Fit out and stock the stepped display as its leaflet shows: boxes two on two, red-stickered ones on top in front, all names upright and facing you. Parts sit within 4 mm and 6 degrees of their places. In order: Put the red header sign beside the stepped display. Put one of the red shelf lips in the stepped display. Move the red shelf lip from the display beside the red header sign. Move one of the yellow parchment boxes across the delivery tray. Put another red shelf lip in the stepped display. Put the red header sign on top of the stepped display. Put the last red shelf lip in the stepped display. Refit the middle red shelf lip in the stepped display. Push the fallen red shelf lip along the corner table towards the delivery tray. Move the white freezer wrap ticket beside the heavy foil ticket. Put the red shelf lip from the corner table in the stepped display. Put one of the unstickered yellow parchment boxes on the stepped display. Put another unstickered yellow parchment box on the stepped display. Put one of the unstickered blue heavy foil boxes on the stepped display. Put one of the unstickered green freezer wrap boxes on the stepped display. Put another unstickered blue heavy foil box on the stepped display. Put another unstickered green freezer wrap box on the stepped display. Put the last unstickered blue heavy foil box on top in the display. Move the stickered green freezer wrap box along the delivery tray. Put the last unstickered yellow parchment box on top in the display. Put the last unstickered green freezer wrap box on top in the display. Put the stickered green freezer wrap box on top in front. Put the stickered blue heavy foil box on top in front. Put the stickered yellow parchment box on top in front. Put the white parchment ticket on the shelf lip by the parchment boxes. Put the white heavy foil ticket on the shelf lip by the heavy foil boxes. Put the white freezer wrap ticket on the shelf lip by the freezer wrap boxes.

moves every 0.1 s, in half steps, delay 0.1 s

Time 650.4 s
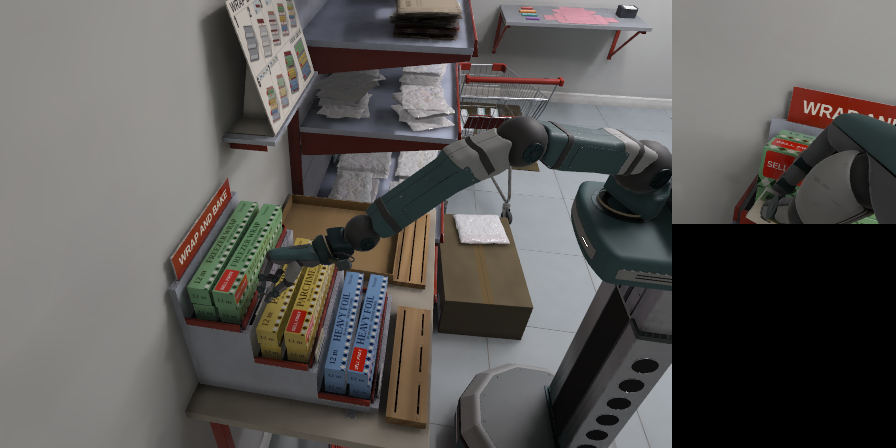C538 R461677412451573453413459527000t515540625i516554626m507545564e588611450

hold
hold
hold
R498516502503498507500
R495528505509498515500
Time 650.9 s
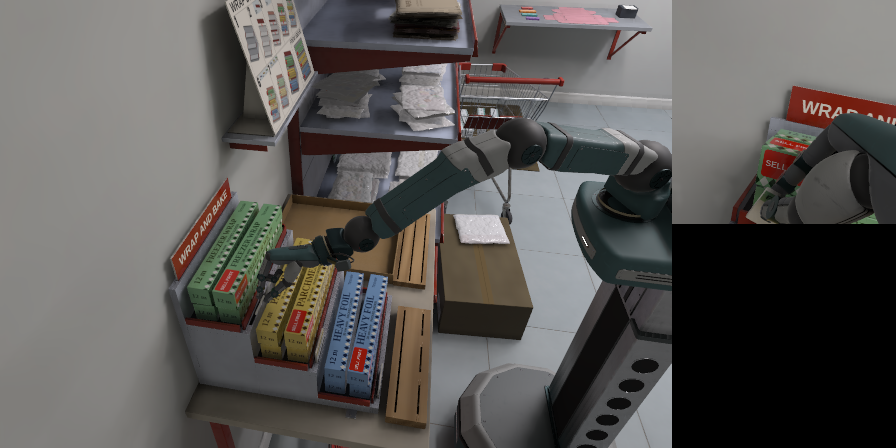C538 R461678412450573453414457526000t515540625i516554626m507545564e588612450

R495526505
R496510503
R500502500500500502500
R502500498
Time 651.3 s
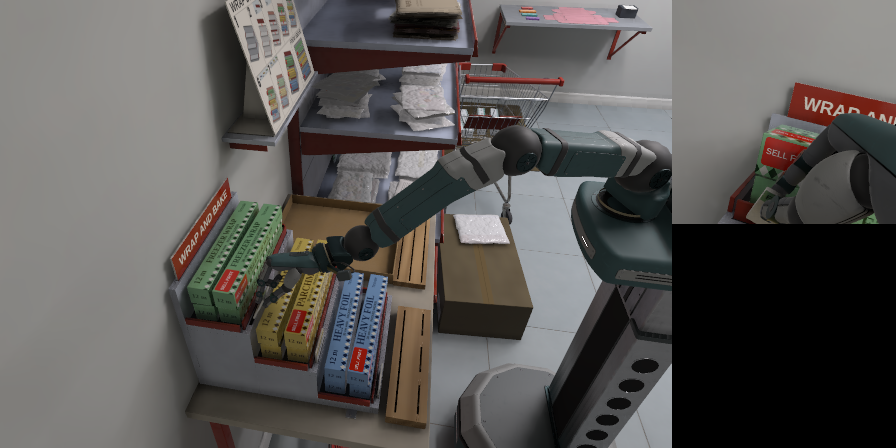C538 R460682413447571455416452524000t515540625i516554626m507545564e587615450

R504500499
R509498502
R509498502
R506500501
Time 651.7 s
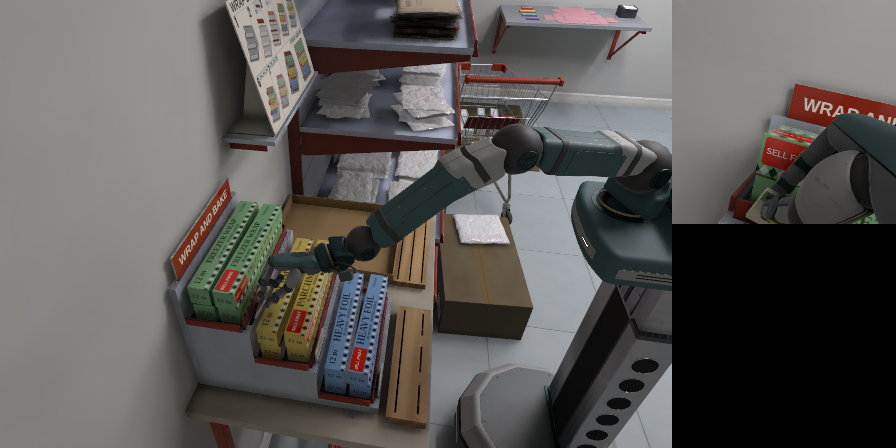C538 R462682413446571455416452524000t515540625i516554626m507545564e587614450

R502502500
R498502500500500498500
R492502500501500494500t503507498i501494498
R485500499502500487500
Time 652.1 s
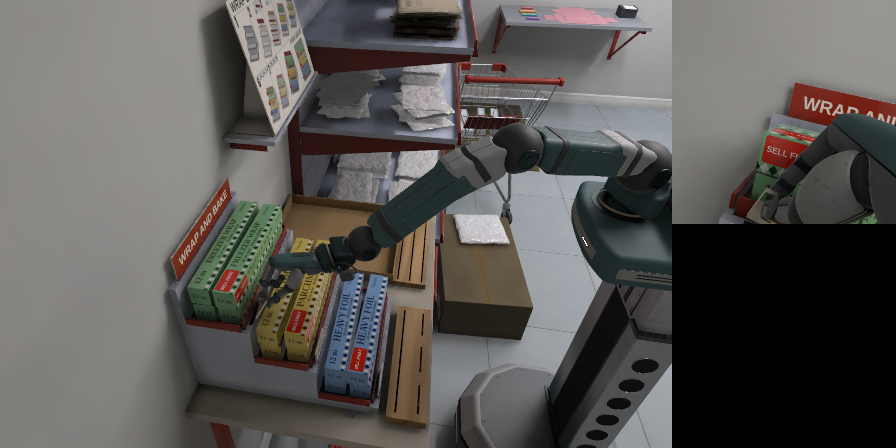C538 R461682413448572455415453524000t515540625i516554626m507545564e587614450

R482500499504500479500
R482498499507500474500
R488498500506500480500
hold
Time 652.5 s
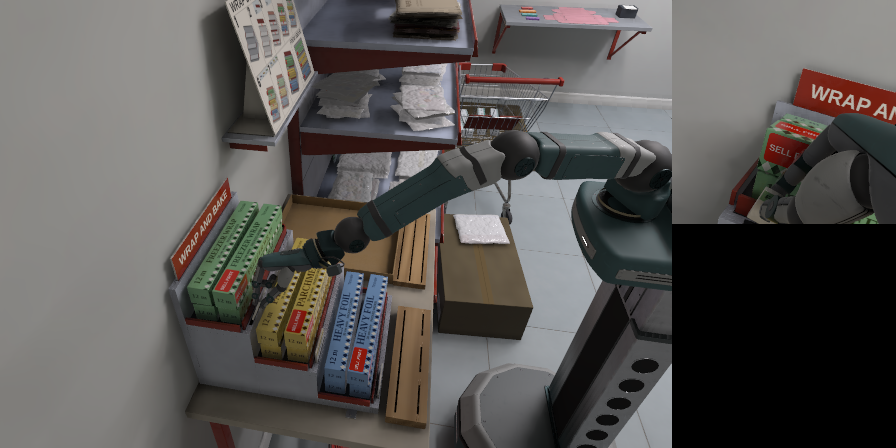C538 R458682413459581458409466523000t516540625i516554626m507545564e586619450

hold
hold
hold
R495506497503498504500t502508497i501493497
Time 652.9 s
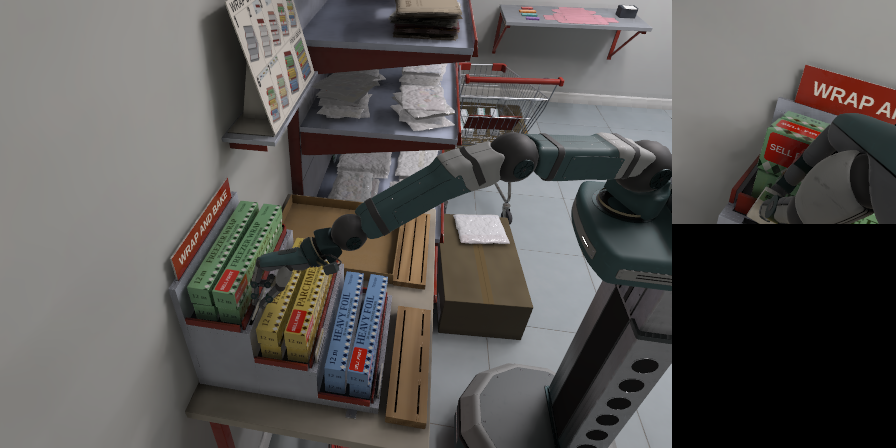C538 R458682413460581458409466522000t516540625i516554626m507545564e586619450

R491512494503498507500t502509497m500500499
R489512496502498512500
R491508504501498516500i501492497
R493504507499500518500
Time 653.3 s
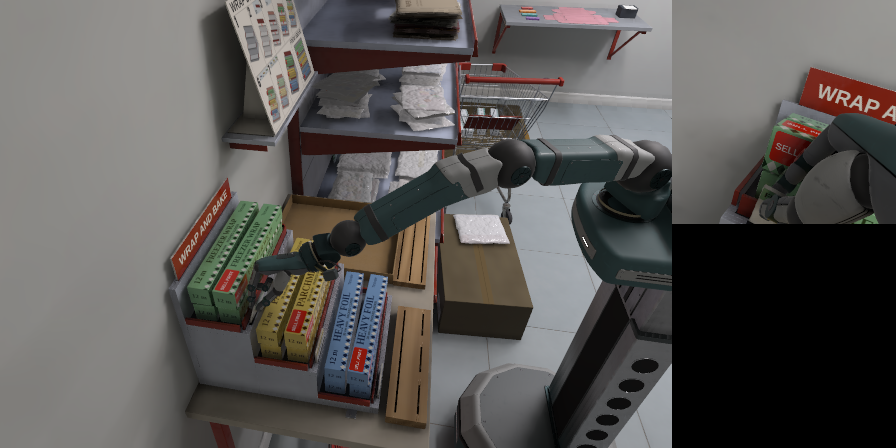C538 R456684412454579459411459520000t517540624i516555625m507545564e585623450

R495506507499500515500
R496508501500500512500
R495512497500500510500t499508497m500501499
R493514495494500509500
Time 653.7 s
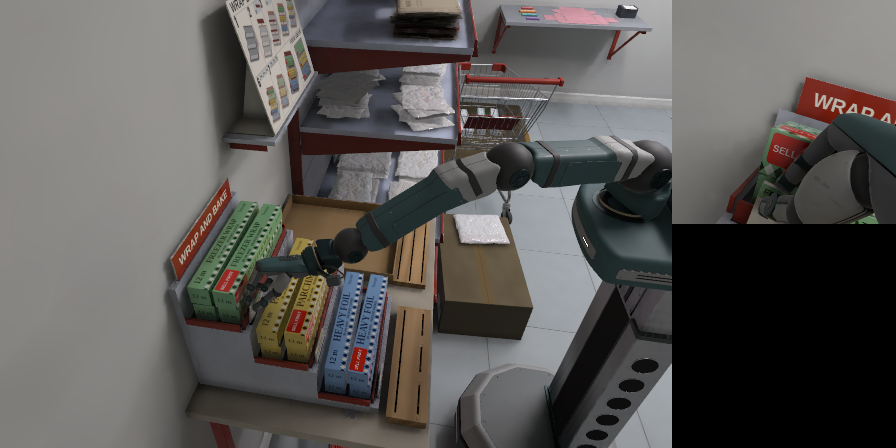C538 R455685412447574458415451520000t518541624i516555626m507545563e585625450

R491514496487502509500t498507498m500500499
R493514497491502508500
R495518497497500507500
R493520497
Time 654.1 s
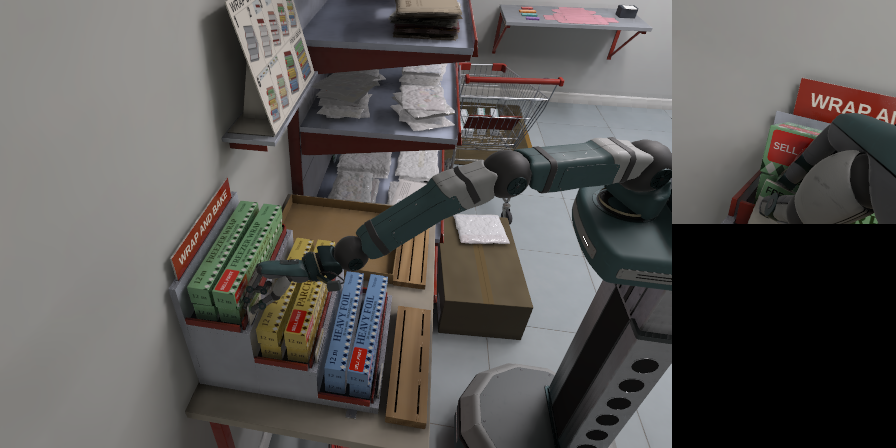C538 R454686412443568455418447523000t518542624i516557626m507545563e585629450

R493520497t498505498
R497520494
R499518494500500498500
R497516496t497504499i502487496
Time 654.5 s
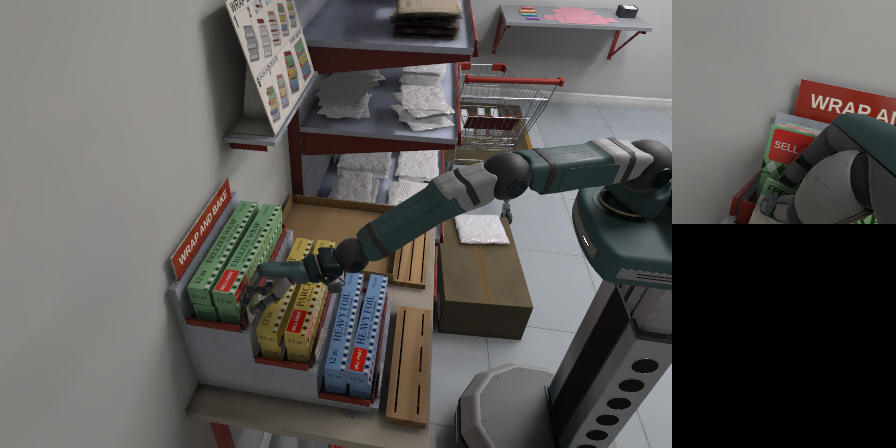C538 R454686411442568454419447524000t517543623i516558626m507545563e585630449

hold
R496516499
R496516499
hold
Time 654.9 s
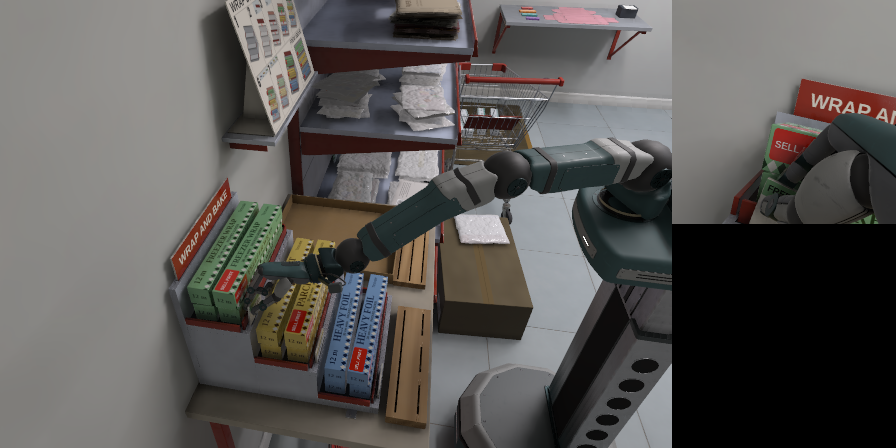C538 R454686411442568454419447524000t517542624i516558626m507545562e585629449

R493510497
R493506497
R494504499
R494504501
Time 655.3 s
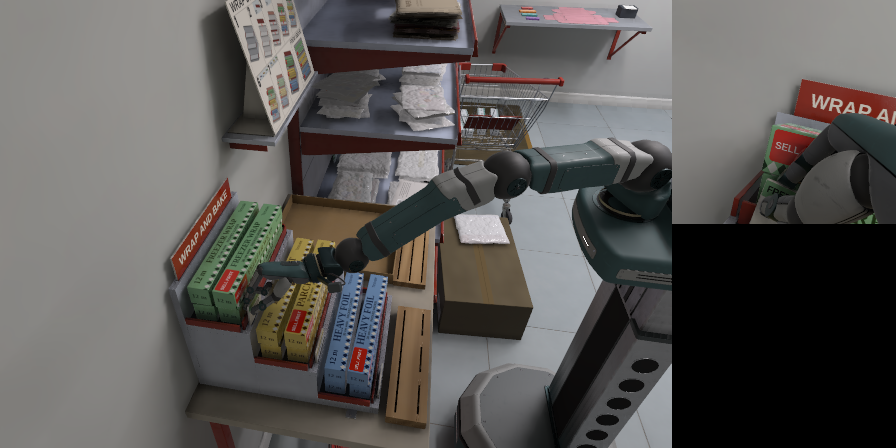C538 R454686411443568455418447524000t517541624i516557626m507545562e585629449

R495504505
hold
R497504505
R497506505t496506498
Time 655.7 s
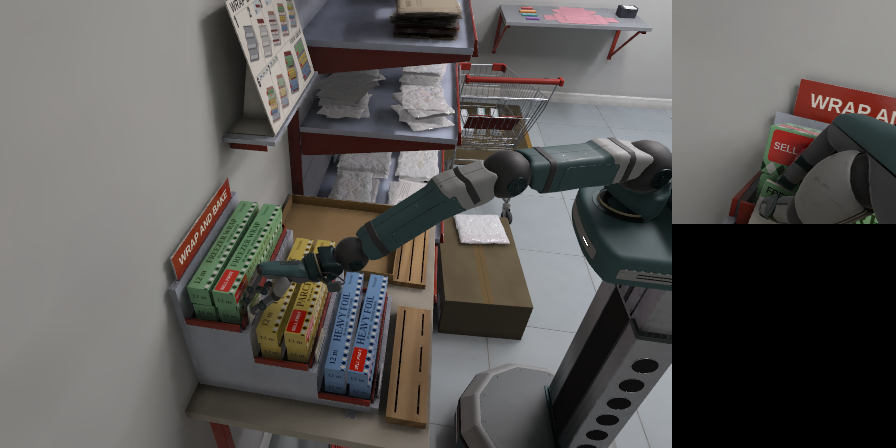C538 R454686412443568455418447524000t517541624i516556626m507545562e585628450

R497508505
R496510503
R496508503502500500500
hold
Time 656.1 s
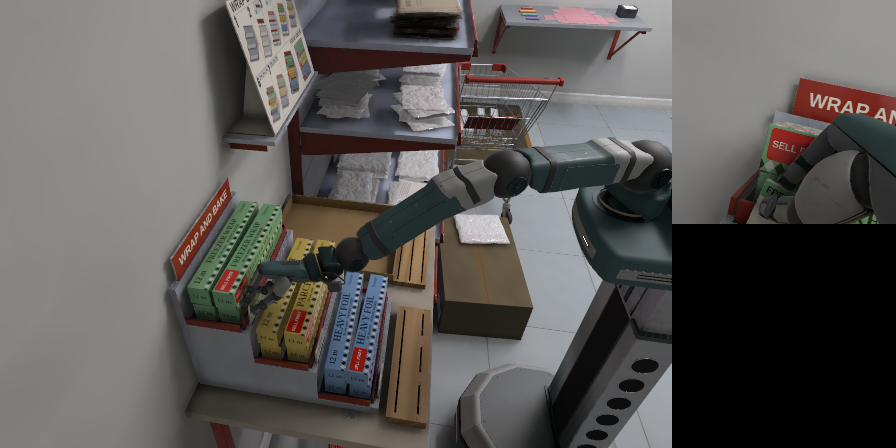C538 R454686412443568455418447524000t517541624i516556626m507545562e585628450

hold
R497508505t495507498i502487496
Rt495508497i502486495
R495508507
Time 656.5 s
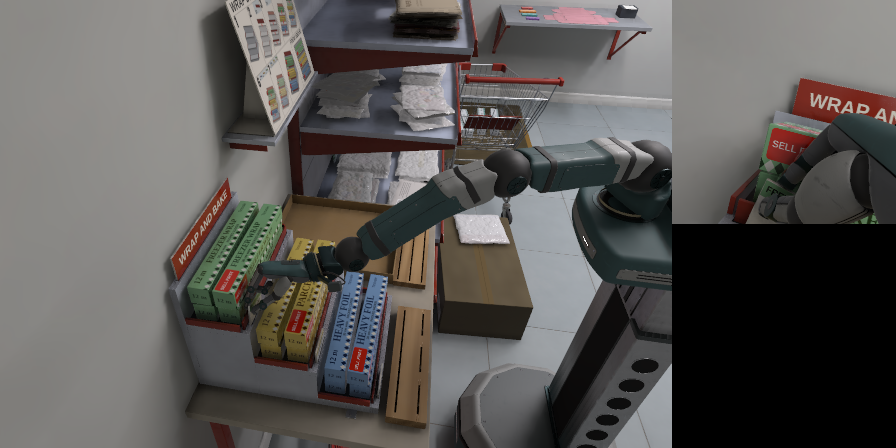C538 R454686412443569455418447524000t517541624i516556626m507545562e585628450

Rt495509497
R497510507
R497510507
hold
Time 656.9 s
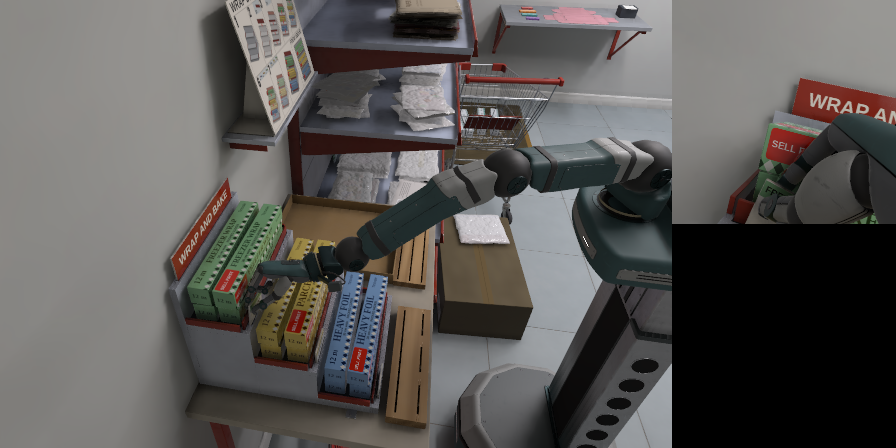C538 R454686412443569455418447524000t518540624i516555626m507545562e585628450

hold
R494510503
R494508501500500500500
R496508499t495508497i502488496
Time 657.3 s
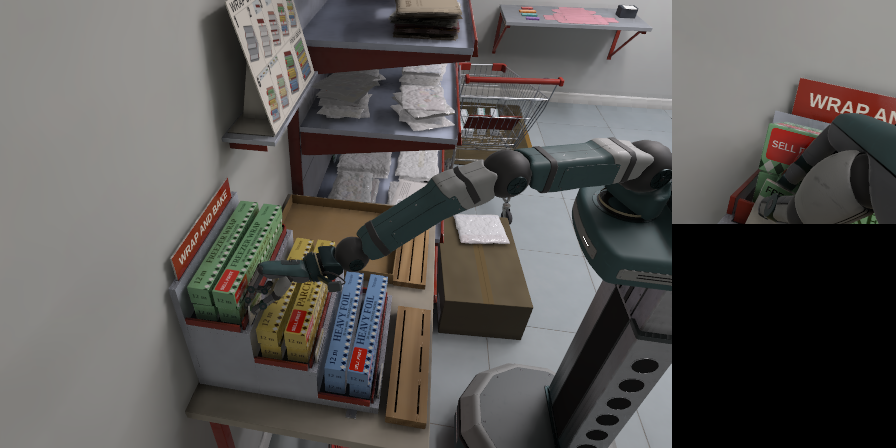C538 R454686412443569455418447524000t518540624i516556626m507545562e584629450

R495506497
R493506495500500500500t495507497i502489496
R493504493
hold
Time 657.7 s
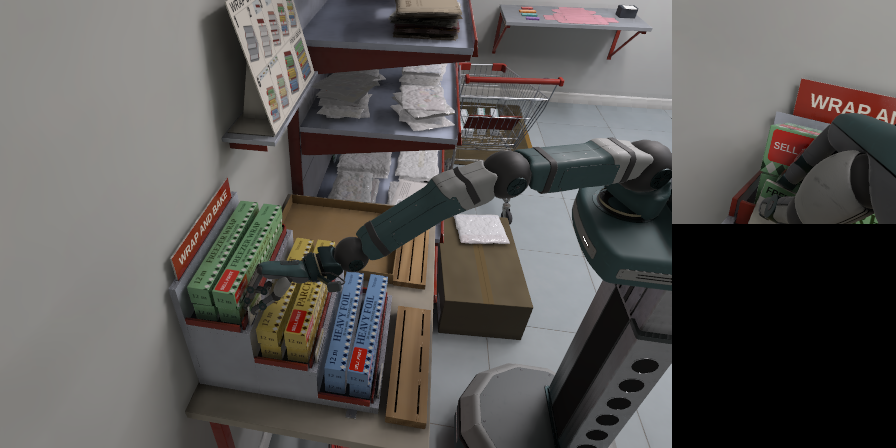C538 R454686411443568455418448524000t517540624i516556626m507545562e585629449

R495508497500500502500t496507498
hold
R496508499500500500500
R494508501
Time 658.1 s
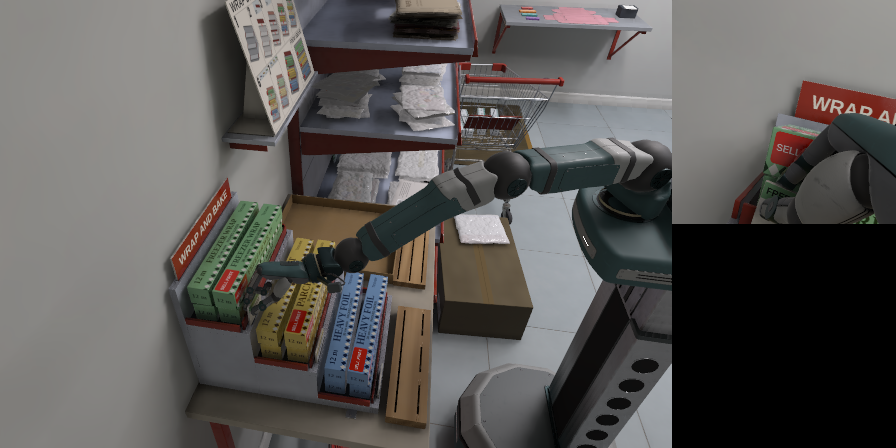C538 R454685411443568454418447523000t516540624i516556626m507545562e585629449

hold
hold
R496508499
hold
R496504499
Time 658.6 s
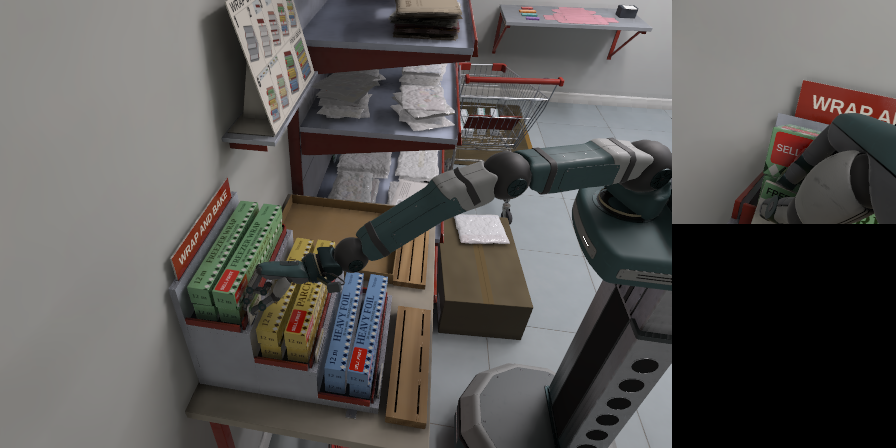C538 R454685411443568454418447523000t516540624i516556626m507545562e585629449

R496500499
R496498503
R497494507
R498496509
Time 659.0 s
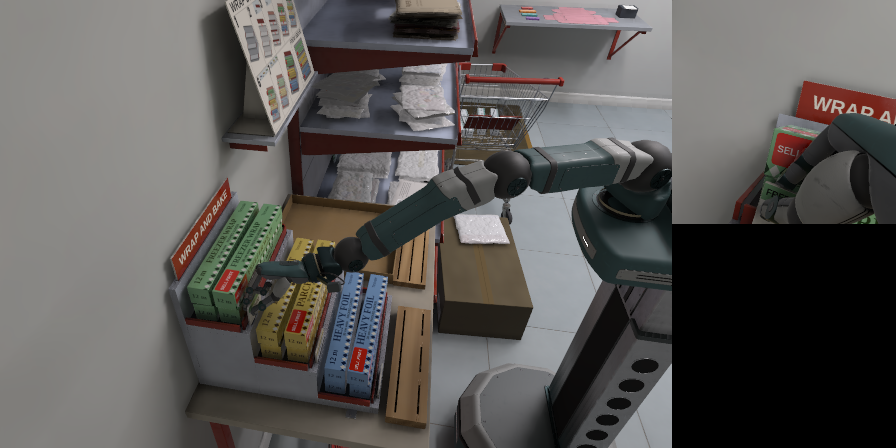C538 R454685411443569455418448523000t516540624i516556626m507545562e585628449

R498498509
R498502509
R498502509502500502500
hold
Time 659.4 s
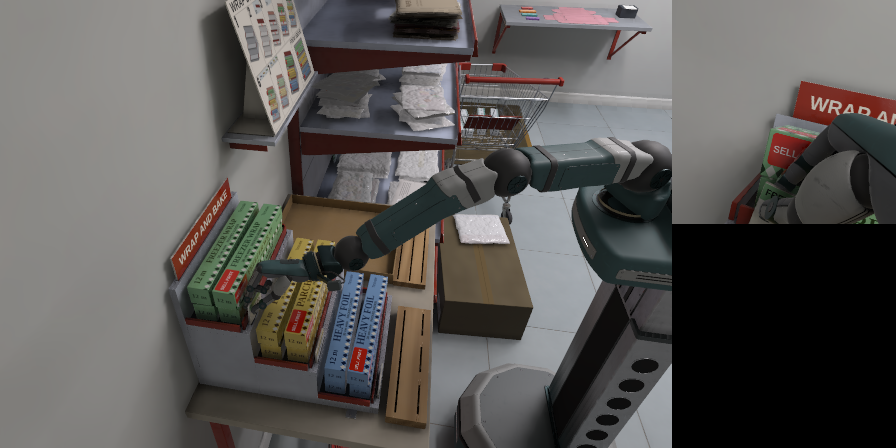C538 R454685412443568455418447524000t516539625i516555626m507545562e585627450

R497502505500500500500
hold
hold
R498506502
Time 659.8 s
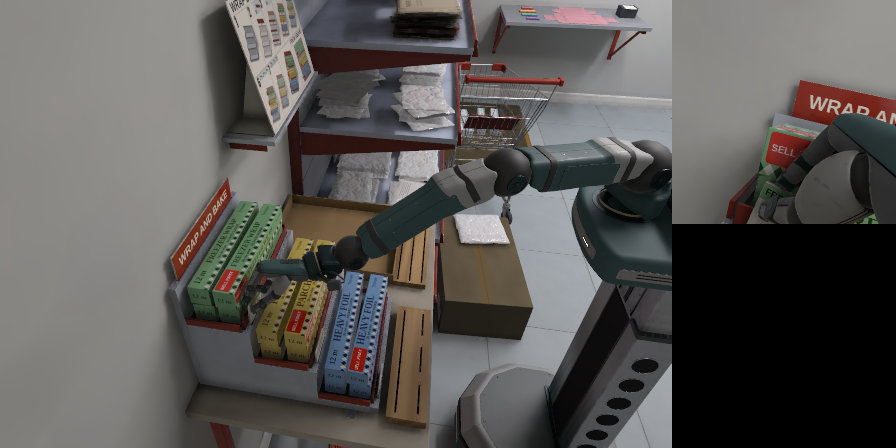C538 R454685412443569455418447524000t517539625i516555626m507545562e585628450

R498510500
R496510499
R495506497
R495502497
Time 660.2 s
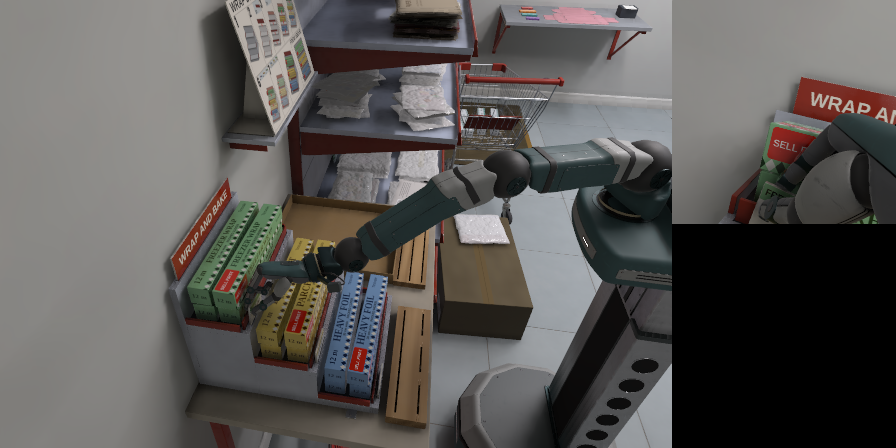C538 R454686412443569455418448523000t516539625i516555626m507545562e585629450

R495500495498500502500
R495498495
R495498497
R496496499
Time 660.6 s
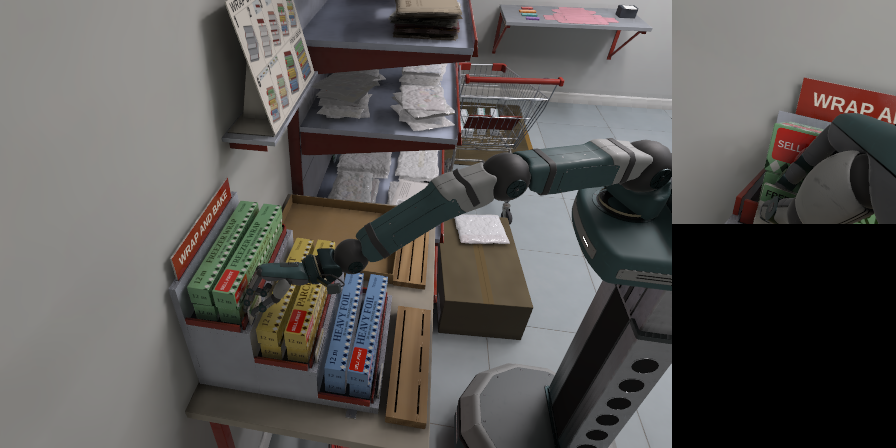C538 R454686411443568454418447524000t515539625i516555626m507545562e585630449

R496494501
R496492503
R497492505
R497494507
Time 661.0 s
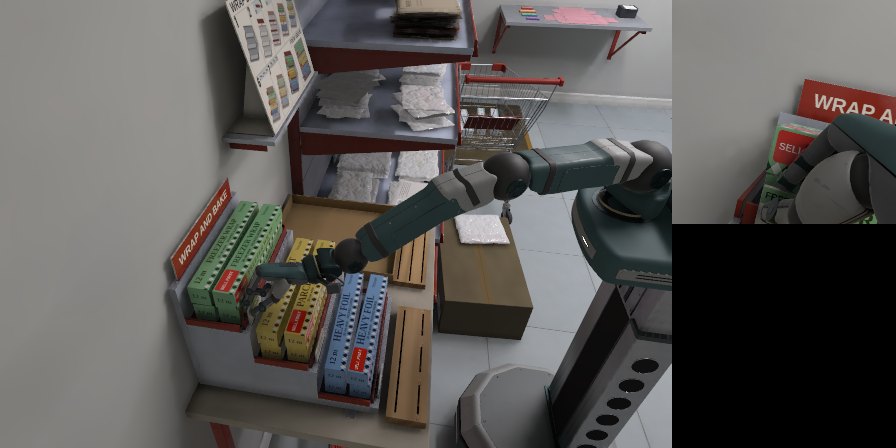C538 R454686411443568454418448523000t514538625i516555626m507545562e585629449

R498494509
hold
hold
hold
